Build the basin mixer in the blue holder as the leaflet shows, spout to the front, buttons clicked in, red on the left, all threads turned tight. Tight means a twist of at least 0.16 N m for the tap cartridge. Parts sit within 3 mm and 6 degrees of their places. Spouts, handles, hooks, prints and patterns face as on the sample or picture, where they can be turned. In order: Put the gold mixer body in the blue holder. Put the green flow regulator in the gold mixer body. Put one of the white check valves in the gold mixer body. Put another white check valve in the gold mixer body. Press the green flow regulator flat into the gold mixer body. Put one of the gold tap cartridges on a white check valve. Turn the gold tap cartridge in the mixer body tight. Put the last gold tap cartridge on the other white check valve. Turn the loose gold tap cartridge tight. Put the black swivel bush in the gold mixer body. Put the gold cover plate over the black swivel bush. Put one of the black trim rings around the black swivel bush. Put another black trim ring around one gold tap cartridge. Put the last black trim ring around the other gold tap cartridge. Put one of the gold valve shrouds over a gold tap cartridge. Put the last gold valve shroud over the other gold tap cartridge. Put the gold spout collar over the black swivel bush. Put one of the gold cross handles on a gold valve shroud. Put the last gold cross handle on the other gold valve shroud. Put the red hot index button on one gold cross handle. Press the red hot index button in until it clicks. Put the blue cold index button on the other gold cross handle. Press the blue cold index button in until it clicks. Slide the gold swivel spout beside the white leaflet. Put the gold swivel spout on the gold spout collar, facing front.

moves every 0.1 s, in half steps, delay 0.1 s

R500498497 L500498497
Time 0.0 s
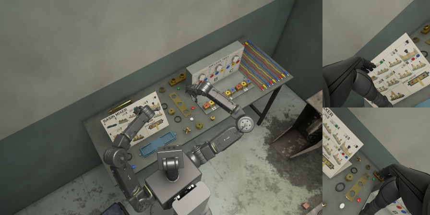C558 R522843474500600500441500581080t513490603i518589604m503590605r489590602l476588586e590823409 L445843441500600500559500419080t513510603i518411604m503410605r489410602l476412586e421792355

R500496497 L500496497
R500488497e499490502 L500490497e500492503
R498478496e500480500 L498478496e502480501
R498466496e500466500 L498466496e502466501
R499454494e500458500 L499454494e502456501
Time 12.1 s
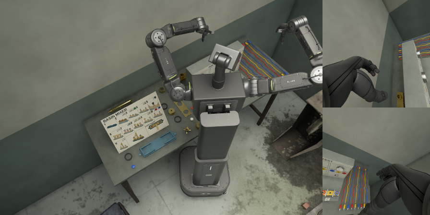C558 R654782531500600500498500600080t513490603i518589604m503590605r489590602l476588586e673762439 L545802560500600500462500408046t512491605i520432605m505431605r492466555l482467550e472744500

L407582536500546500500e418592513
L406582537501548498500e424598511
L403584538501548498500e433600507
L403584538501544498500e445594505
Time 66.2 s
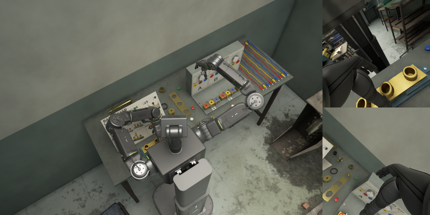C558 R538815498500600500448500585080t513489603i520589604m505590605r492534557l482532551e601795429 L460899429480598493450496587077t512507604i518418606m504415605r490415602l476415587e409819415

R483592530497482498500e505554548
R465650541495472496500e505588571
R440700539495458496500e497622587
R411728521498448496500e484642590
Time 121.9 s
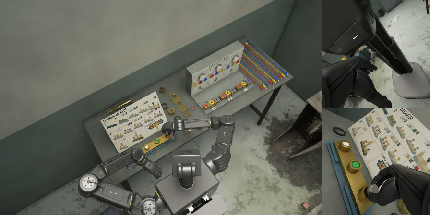C558 R478905440500600500413500549016t512523604i520552605m506553605r491536547l482535543e574856426 L457872359500600501414499552077t512507604i518418606m504415605r490415602l476415587e388805325

R502512497
R501510498
R501512498
R500510497
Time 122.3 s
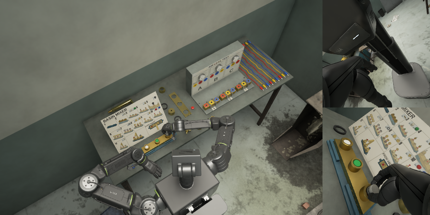C558 R478908440500600500413500549016t512523604i520552605m506553605r491536547l482535543e574857426 L457872359500600501414499552077t512507604i518418606m504415605r490415602l476415587e388805325

hold
hold
hold
R501502498t502513496i499494498m500494497
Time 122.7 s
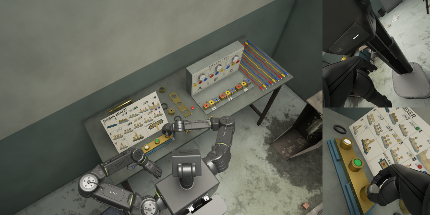C558 R478908440500600500413500549016t512523604i520551605m506553605r491536547l482535543e574857426 L457872359500600501414499552077t512507604i518418606m504415605r490415602l476415587e388805325

Rt501504499i500498499m500498499
R501500498t500499500i500501500m500501500
Rt500499500i500501500m500501500
R501494498t500498500i500502500m500502500
R501488498500500497500t500498500i500503500m500502500
R502482497498500496500t500496500i500506500m500506500r500499501l500499501
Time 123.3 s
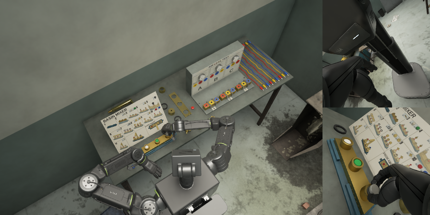C558 R478908440500600500413500549021t512521604i520554605m506555605r491536547l482535543e574857426 L457872359500600501414499552077t512507604i518418606m504415605r490415602l476415587e388805325

R501480496497500495500t500497500i500506500l500500502
R501482496497500495500r500498505l500499503
R500482497497500495500r500499503l501498505
Rr500499506
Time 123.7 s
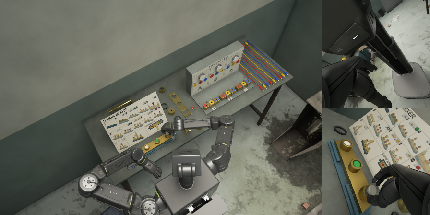C558 R478905440503600498413503549030t512518604i520560605m506560605r491534550l481535545e573856427 L457872359500600501414499552077t512507604i518418606m504415605r490415602l476415587e388805325

Rl500500502
Rr500500504l500500501
R502498497l500500501
hold
Rt501502500i500499500m500498500l501500501
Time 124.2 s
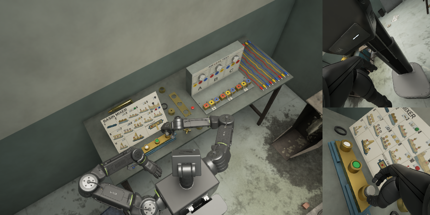C558 R478904440504600498413505549030t512517604i520560605m506561605r491534555l482533549e572855427 L457872359500600501414499552077t512507604i518418606m504415605r490415602l476415587e388805325

R500500497t501508500i500493500m500493500
R498502499t500511500i500489500m500489500
Rt500511500i499490500m500490500
Rt500503500i499499500m499499500
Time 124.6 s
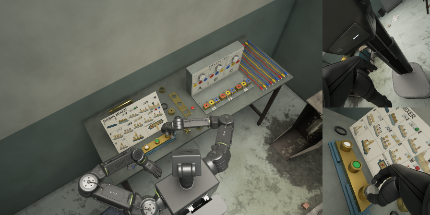C558 R478904440504600498413505549022t513521604i520557605m506557605r491534555l482533550e572855427 L457872359500600501414499552077t512507604i518418606m504415605r490415602l476415587e388805325

Ri500499500m499499500
Rt500501500
Rt501506498i500496499m500496499r500500499
R501500498t500501500i500499500m500499500r501500500
